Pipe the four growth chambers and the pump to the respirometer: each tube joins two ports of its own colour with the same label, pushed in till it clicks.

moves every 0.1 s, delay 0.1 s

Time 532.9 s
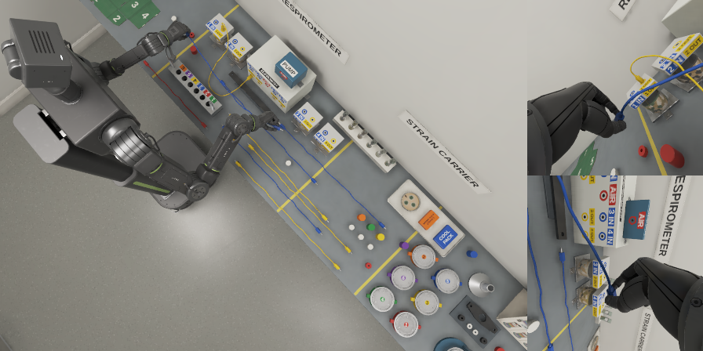C582 R512805344565568467543503590003t512529604i513552606m506537556r491535550l482534545e432793279 L413816455519588543434544439004t513473604i513450606m506463556r491465549l482466545e320801397

hold
hold
hold
hold
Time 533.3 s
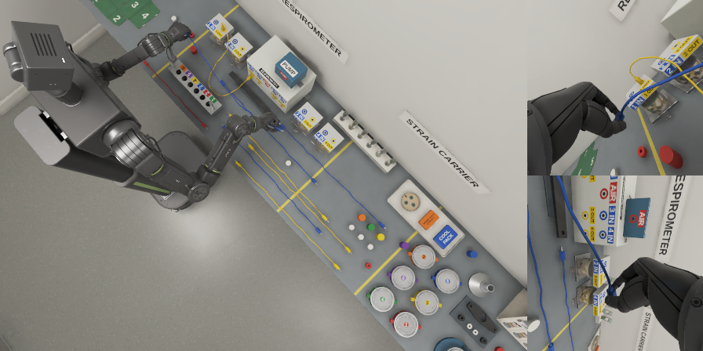C582 R513805343565568467543503590003t512529604i513552606m506537556r491535550l482534545e432793279 L413816455519588543433544440004t513473604i513450606m506463556r491465549l482466545e320801396

hold
hold
R493492505500497500500 L499491503498500498500
R486486512501494500500 L499482507496499496500
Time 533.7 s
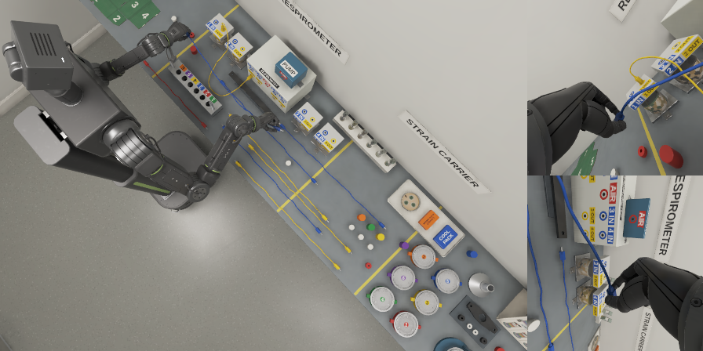C582 R513805343565568467543502590003t512529604i513552606m506537556r491535550l482534545e432793279 L413815455519588543433544440004t513473604i513450606m506463556r491465549l482466545e320801396

R474481525501488501500 L500474514493498492500
R464480538502483502500 L501471520489497488500
R459481548502478502500 L503470525486497486500
R458482554502476502500t500507498i501492497 L505471527485496485500
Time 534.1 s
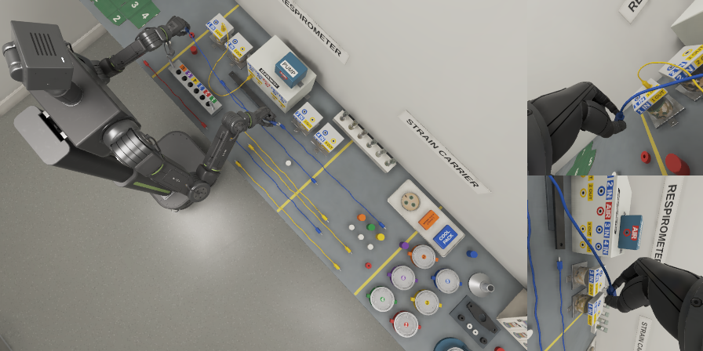C582 R507801349568569474534502594003t512529604i513552606m506537556r491535550l482534545e433792279 L414809458524589538437544436004t513473604i513450606m506463556r491465549l482466545e321801400

R461482558502475502500t500508498i501491497m500500499r500500499 L508471528484496484500
R465481561502475503500t500510497i501490497m500501498r500501498l500501499 L511471528484495484500
R472479564503475503500t501511497i502490497 L514471528484495485500
R477478566503476503500t501512496i502489496m500501498r500501498l500501499 L518470527484495485500
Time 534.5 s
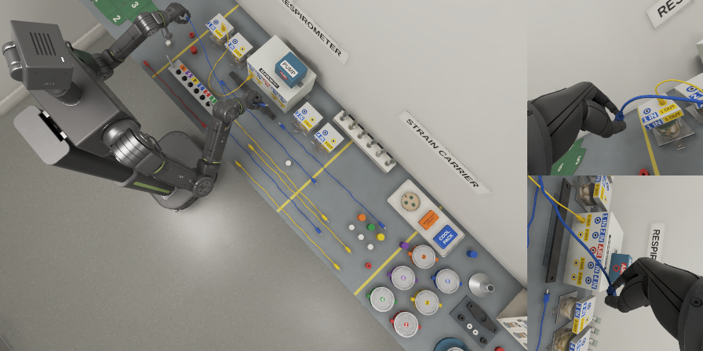C582 R495796367570571493509501600003t512529604i513551605m506537555r491535549l482534545e437792285 L416801466538589524448542426004t513473604i513450606m506463556r491465549l482466545e325799406

R482479567503476502500t501513496i502488496l500500499e523491546 L521471526484495486500
R485481568503475502500e522489547 L524472525483495486500
R487490564503474502500l500500499e519488543 L527476524482494486500
R487501559502474502500e515489535 L528482521480494486500
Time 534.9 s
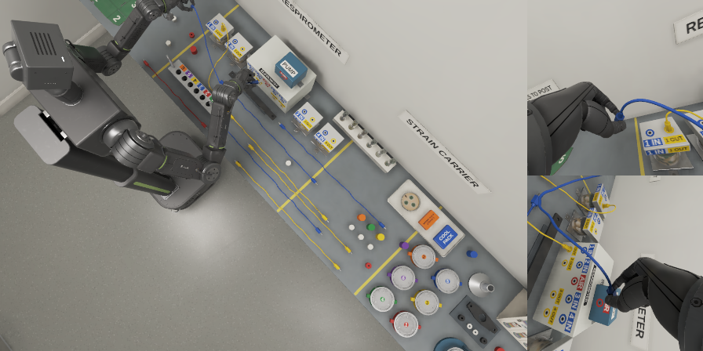C582 R489790389568573512484498599002t512529604i513551605m506538553r491536547l482535543e444789298 L423792474550586511458535416004t513473604i513450606m506463556r491465549l482466545e335796412

R483519546502474501500e507493521 L528493516480494486500e530487512
R479536534502474501500e501499509 L527503512480494486500t500491497i501508498e520489511
R476551520502476500500 L523515507481493487500t501489497i502509498m500500499r500499499e510492509
R475562510502478500500 L519525504482493488500i502511497m500500498l500500499e505495506
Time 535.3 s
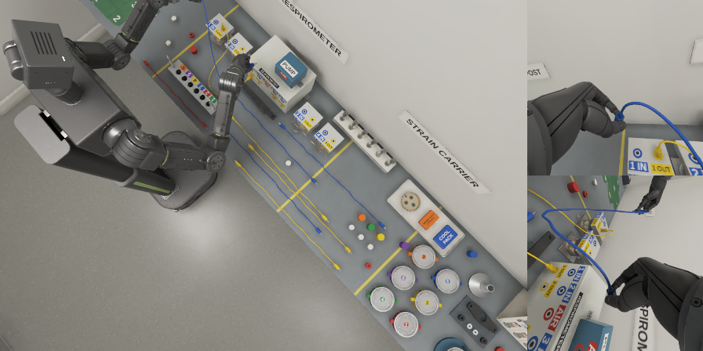C582 R484793406561573531458497591002t512529604i513551605m506538553r492536547l481535543e447787306 L433789480562578496468522408004t513473604i513450606m506463556r491465549l482466545e345792417

R477568502502480500500 L516535501483494489500t501488496i502512496r500499498e501498502
R480570499502482500500 L513545499485495491500t502487496i502513495m500500498e498500501
R488563501501486499500 L510554498487496492500l500499499e498502498
R495553504501489499500 L507558498490497494500
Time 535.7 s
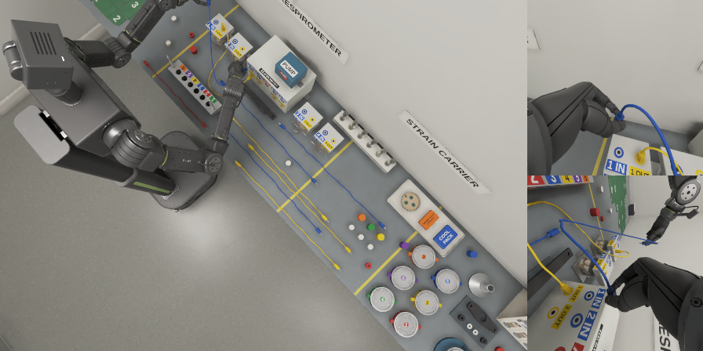C582 R476813409552573545438495578002t512529604i513551605m506538553r492536547l481535543e444789303 L439798481572568487476507403003t513472604i514451606m506463554r492464548l482466544e345791418

R502535507 L504551498493497496500
R505520507500496500500 L501539499
R504508505500498500500 L500524498
Rt501509497i501492497 Lt501489496i500510496
